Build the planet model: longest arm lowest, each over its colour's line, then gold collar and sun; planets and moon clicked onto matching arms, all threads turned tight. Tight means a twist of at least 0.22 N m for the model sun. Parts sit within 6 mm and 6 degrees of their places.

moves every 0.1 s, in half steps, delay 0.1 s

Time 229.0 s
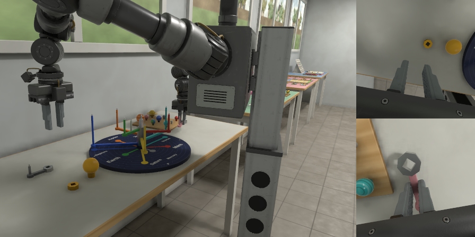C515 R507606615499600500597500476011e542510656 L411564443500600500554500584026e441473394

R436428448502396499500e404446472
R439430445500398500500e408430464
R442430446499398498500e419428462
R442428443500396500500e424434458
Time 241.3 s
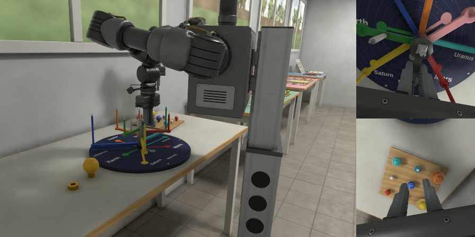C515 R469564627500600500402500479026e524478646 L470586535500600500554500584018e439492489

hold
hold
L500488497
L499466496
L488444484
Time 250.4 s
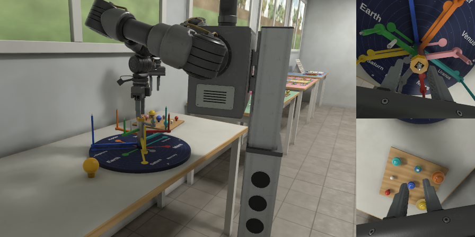C515 R469564627500600500402500479026e524478646 L460576537500600500515500599044e438482485

L437478383500474500500
L434498380500474500500
L434512380500472500500
L439538386499474498500e470526382
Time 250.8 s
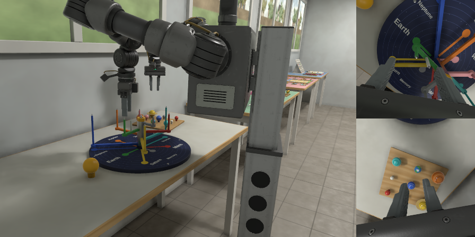C515 R469564627500600500402500479026e524478646 L449570515500600500498500600071e430478462

L443562393499476498500
L446580401500478500500
L450586406498480501500
L449586408498480501500
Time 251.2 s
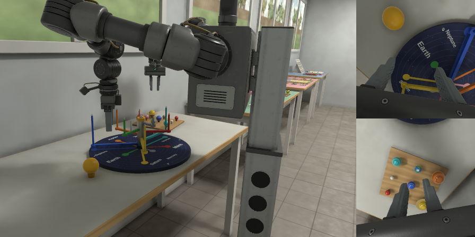C515 R469564627500600500402500479026e524478646 L437581494500600501482500598071e425486439

L453580413498480501500
L463562431500484500500e501542433
L475544451500488500500e503528456
L487522475e502512479
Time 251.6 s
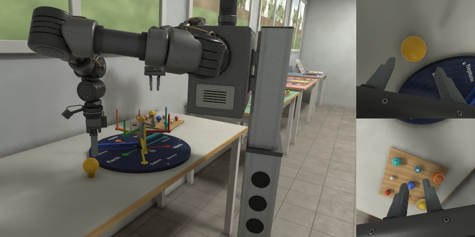C515 R469564627500600500402500479026e524478646 L427598476501600500468500595071e424499422

hold
hold
hold
hold
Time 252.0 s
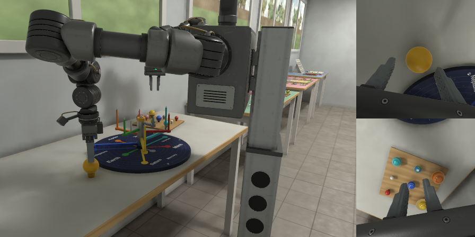C515 R469564627500600500402500479026e524478646 L427599473500600500466500594071e424500421

L498516504
L496534508
L496550508
L498552504
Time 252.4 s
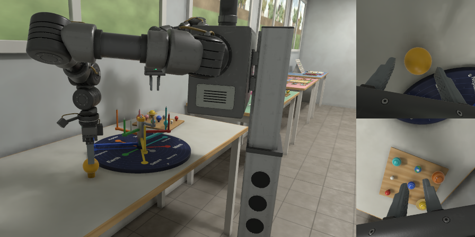C515 R469564627500600500402500479026e524478646 L426604474501600500466500594071e423504423

L500544503501500502500
L501530502
L500516500
hold
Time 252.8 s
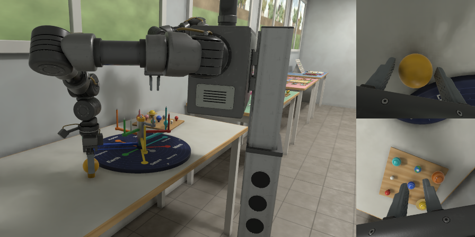C515 R469564627500600500402500479026e524478646 L426611475500600500466500594071e423509424

hold
L500498500500500500470
hold
hold
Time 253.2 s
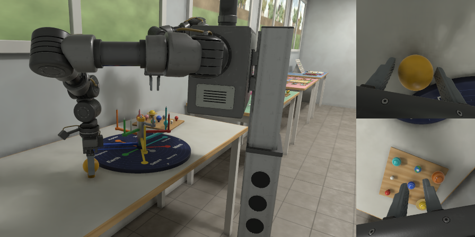C515 R469564627500600500402500479026e524478646 L426612475500600500466500594071e423509424

hold
hold
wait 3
L502480503500498500500
L507456510500492500500
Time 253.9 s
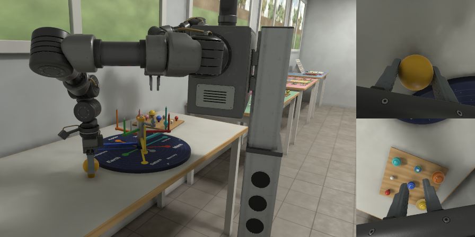C515 R469564627500600500402500479026e524478646 L426612475500600500466500594054e423509424

L515428528500478500500e499450520
L528412549500464500500e499438540
L538406567499452498500e500434559
L543408578499444498500
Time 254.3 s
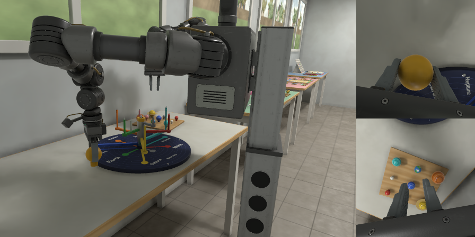C515 R469564627500600500402500479026e524478646 L428600480500600500454499589054e423501427

L546410582500440500500
L546410582500438500500e515426580
L546412578500440500500e524416579
L547412580500440500500e528420578
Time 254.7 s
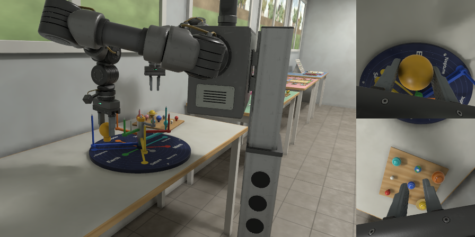C515 R469564627500600500402500479026e524478646 L438580498499600500420499560054e426483446

L550416584500436500500e530436577
L551424589500432497500e534448579
L553450595500428497500e542452590
L556474600502426499500e544470599
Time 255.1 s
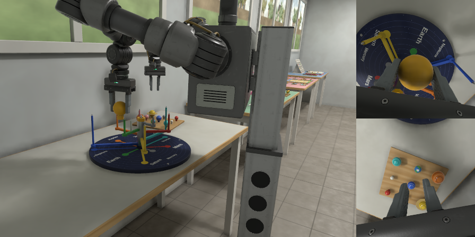C515 R469564627500600500402500479026e524478646 L447565512499600500403500526054e431474458

L553494595500430500500e538496598
L550502587500436500500e531514586
L539508568500448500500e526518567
L530510552503458500500e521518554
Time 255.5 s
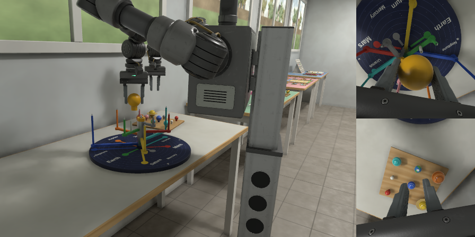C515 R469564627500600500402500479026e524478646 L457562531500600499402500479054e438471477

L520508535503472500500e514510534
L512506521502482499500e508510521
L505504511500492500500
hold
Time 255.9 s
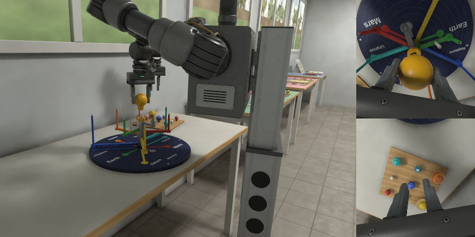C515 R469564627500600500402500479026e524478646 L462564539500600500409500458054e442474485

hold
hold
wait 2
L500506500500492500500
L500512500500484500500
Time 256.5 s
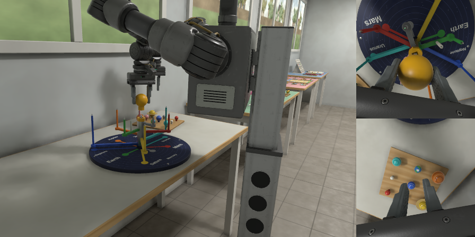C515 R469564627500600500402500479026e524478646 L462564540500600500410500457054e442474485

L501516502500478500500
L501518502500478500500
L500522500500484500500
L500526500
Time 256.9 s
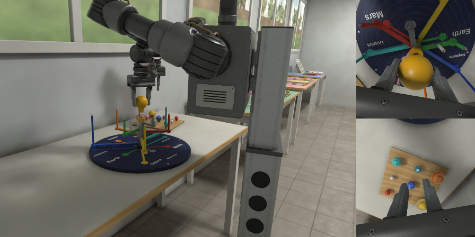C515 R469564627500600500402500479026e524478646 L462567540500600500416500446054e441477486

L500524500
L500520500
hold
hold
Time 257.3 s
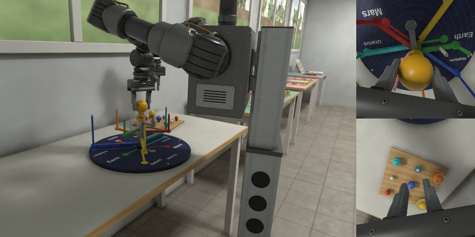C515 R469564627500600500402500479026e524478646 L462571540500600500418500443054e440481487

hold
hold
L500502500500546500500
L500502500500592500500e508480501
